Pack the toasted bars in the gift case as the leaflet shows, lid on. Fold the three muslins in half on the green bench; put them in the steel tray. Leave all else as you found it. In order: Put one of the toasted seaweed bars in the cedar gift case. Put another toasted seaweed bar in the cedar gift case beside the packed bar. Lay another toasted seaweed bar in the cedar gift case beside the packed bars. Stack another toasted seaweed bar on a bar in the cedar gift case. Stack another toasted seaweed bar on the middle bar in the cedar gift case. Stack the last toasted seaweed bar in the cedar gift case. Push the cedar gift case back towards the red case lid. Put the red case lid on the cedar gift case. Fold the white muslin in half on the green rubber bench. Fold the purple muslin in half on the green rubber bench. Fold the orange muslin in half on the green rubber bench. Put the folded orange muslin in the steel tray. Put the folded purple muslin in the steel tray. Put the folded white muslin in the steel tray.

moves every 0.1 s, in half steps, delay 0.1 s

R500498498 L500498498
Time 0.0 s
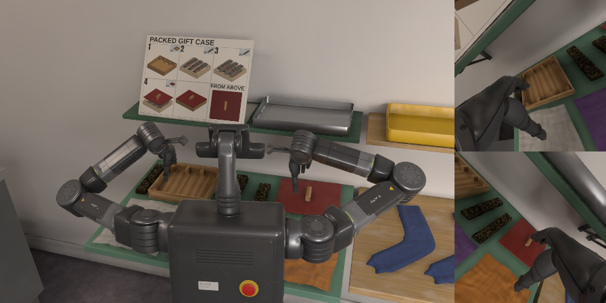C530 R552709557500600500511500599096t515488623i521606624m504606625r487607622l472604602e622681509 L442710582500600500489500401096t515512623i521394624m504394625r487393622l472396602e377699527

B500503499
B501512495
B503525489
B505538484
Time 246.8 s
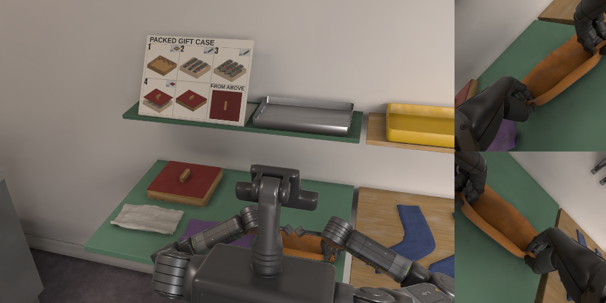C530 R573754512501600501518499598000t516543622i522556625m504556624r487553622l472555609e633728447 L529754526500600501461501408000t517455622i521442624m504443624r488444622l473442610e449742500

R501466504508502499500r500499500l501499500 L501466504508500497500t500492497i499508498
R503458506510502497500 L501458506508500497500m500501500r500501500
R503456510510502497500 L503456510508502497500
R504458515511500495500 L504456517510502497500t501491496i500509497m500502499r500501500l500501500
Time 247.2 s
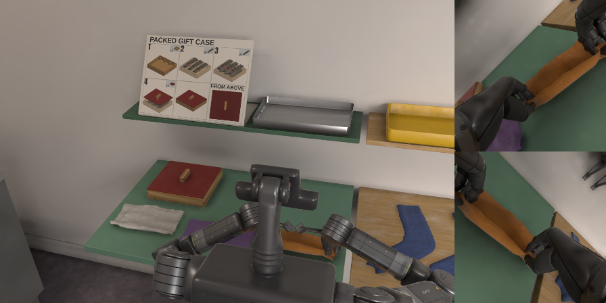C530 R574748514502600506519494598000t516543622i522556625m504556624r487552622l473554609e633726448 L529748527502600506461506408000t516455622i521442625m504443624r488445622l472443610e450740502

R506462519511500495500 L506460519513500496500
R507460521512500498500 L505462521513500496500
R507462523512500498500 L507462523511500495500t501491497m500501500
R507462523512500498500 L507462525510500497500
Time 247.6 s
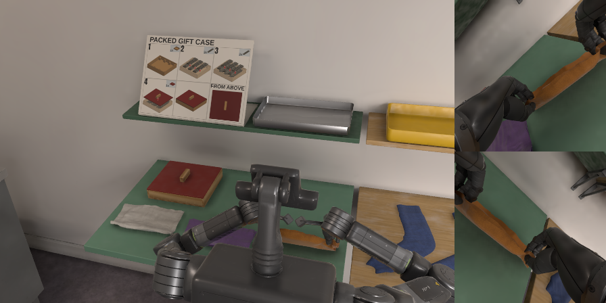C530 R575741518504599513519486597000t516543622i522556625m504555624r487552622l473554609e633724450 L530740532504599513461514409000t516454621i521442625m504444623r488446622l472444610e451737505

R505462523511500495500 L507462525512500498500
R505462523511500495500 L505462523513500496500r500501500l500501500
R505460523513500496500 L505462521513500496500m500502499
R508462519512500498500e503480506 L506462519513500496500
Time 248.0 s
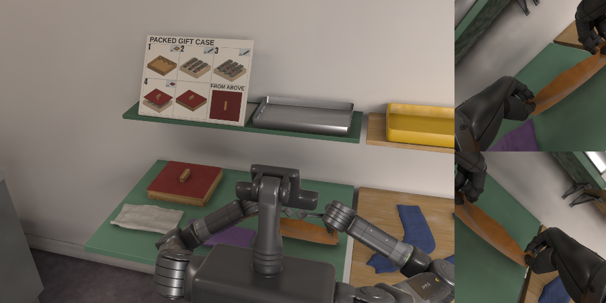C530 R577733523507598521519478596000t516543622i522556625m504555624r487552622l473554609e633721452 L532733537506598521461522410000t516454622i522441625m504444624r488446622l472444610e452734507

R506460517514500498500 L506460519513500496500
R506458515515500496500 L504458517515500496500i499510497
R504458515515500494500 L502456514515500496500e499480510
R502456512515500494500 L503456510517500496500t501491496e499480510
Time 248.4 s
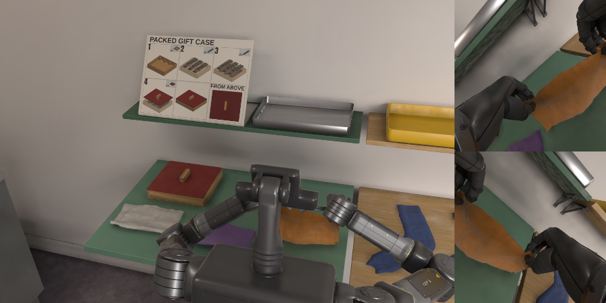C530 R578726527509595530518469593000t516543622i522556625m504555624r487552622l473554609e633717453 L533725542509595530462531413000t516454622i521441626m504445624r488447622l472445610e454731509

R503458510515500496500 L503456510517500494500e501482510
R503454508517500496500 L503456508515500494500e501486508
R501456506517500496500 L501456508515500496500
R501454504515500496500 L501454506515500496500
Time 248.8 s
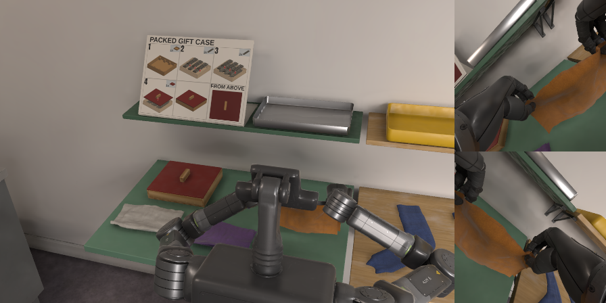C530 R579717530512591540517459590000t516543622i522556625m504555624r487552622l473554609e633715455 L534717544513591540463541417000t516454622i521442626m504445624r488447622l472445610e454727511

R500456502515500496500 L500456502515500496500
R500454502515500496500 L500454500515500496500
R498454500513500496500 L500454500513500496500
R500452498513500496500 L500454498513500496500
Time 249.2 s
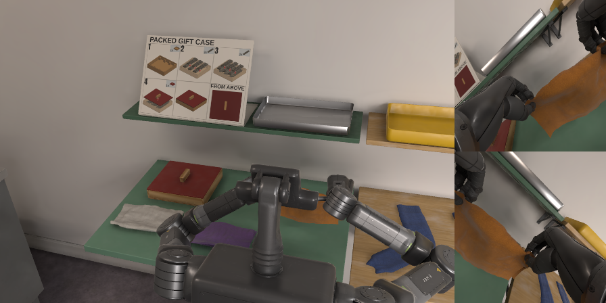C530 R580708532515586549515449585000t516543622i522556625m504555624r487552622l473554609e633712456 L535708546515586548465550421000t516454622i521441626m504445624r488447622l472445610e454724512

R499454496513500496500 L498456498513500496500
R499460496512500498500e504482502 L499458496512500498500
R498464498510500497500 L499462496510500497500
R500474498508500497500 L499472496508500497500
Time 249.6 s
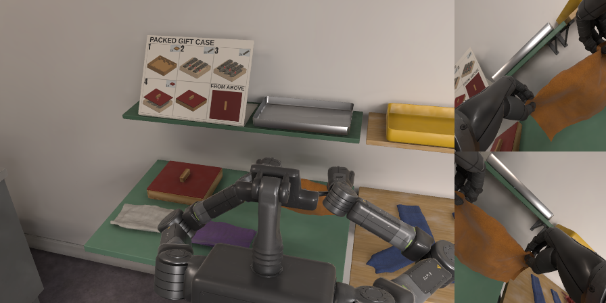C530 R580699532517581556514442580000t516543622i522556625m504555624r487552622l473554609e633709457 L535699546517581556466558426000t516454622i521441626m504445624r488447622l472445610e455721514

R498482498 L498484498
R498490498
hold
hold
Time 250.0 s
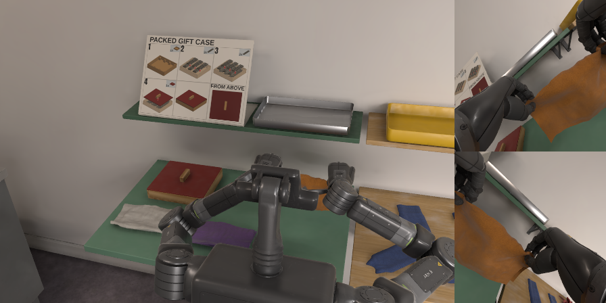C530 R580695532518579559513439578000t516543622i522556625m504555624r487552622l473554609e634707457 L535696546518579558467561428000t516454622i521441626m504445624r488447622l472445610e456720514

L500496498
hold
hold
R498494498 L498494498
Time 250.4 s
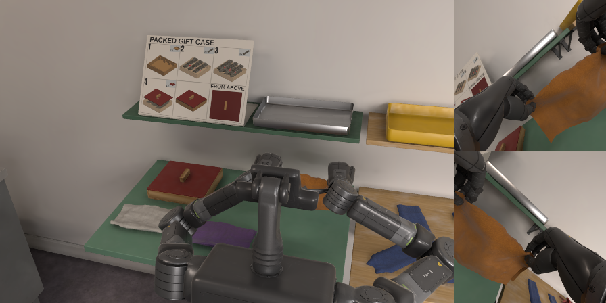C530 R580695532518579559513439578000t516543622i522556625m504555624r487552622l473554609e634707457 L535695546518579558467561428000t516454622i521441626m504445624r488447622l472445610e456719514

R499484496e490504499 L499484496e503496492
R499470496502500500500e482502496 L497470496502500500500e508490485
R499458494e481492490 L497458496e509482477
R499454494e481482488 L499456496e507474477
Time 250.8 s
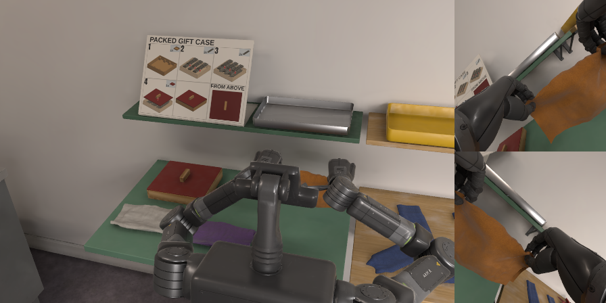C530 R580691532518578559513438578000t516543622i522556625m504555624r487552622l473554609e632707457 L534691546518579559467562429000t516454622i521441626m504445624r488447622l472445610e457718513

R498444498e479472489 L500446498e509464477
R498444500e479470491 L500444498e511462479
R500446500e481466490 L498444498e509462479
R500452498e486466486 L498452498e503462478
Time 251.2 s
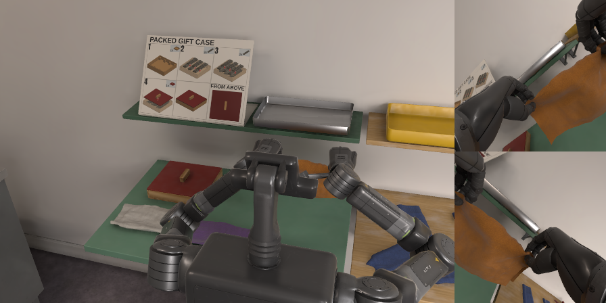C530 R579681531518578559513438578000t516543622i522556625m504555624r487552622l473554609e628702455 L534680545518579559467562429000t516454622i521441626m504445624r488447622l472445610e459711509

R498454498502500498500e488464486 L498454498502498498500e501460480
R498454498e487466488 L498454500e500462482
R498456498500500500500e487466490 L500456498e502464482
R500452500e487464490 L500454500e504460482
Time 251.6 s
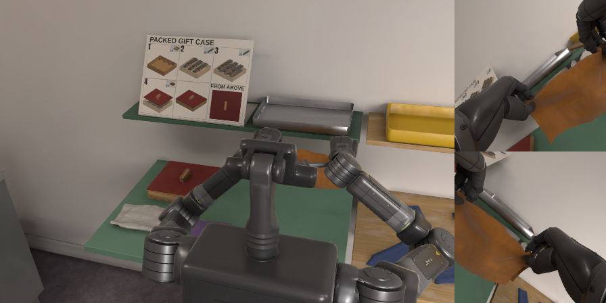C530 R579672531519578560513438577000t516543622i522556625m504555624r487552622l473554609e625695453 L534671545518578560468562429000t516454622i521441626m504445624r488447622l472445610e460703505

R500456498e489464489 L500456498e502460484
R500456498e489464491 L498454498e504460484
R500458498e489466491 L498458498e504462486
R498458500e489466493 L498458500e504464486
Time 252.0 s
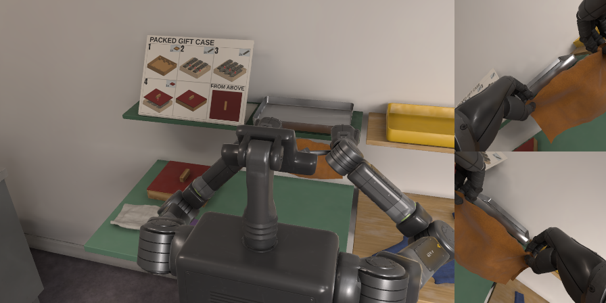C530 R580663531518578559513438577000t516543622i522556625m504555624r487552622l473554609e623687451 L534663545518578560468562429000t516454622i521441626m504445624r488447622l472445610e460695502

R498456500e489466495 L500456500e503462488
R498458500e489466495 L500458500498500500500e505462489
R500456498e489466495 L500458498e505462489
R500456498500500500500e489466495 L498456498e505464489
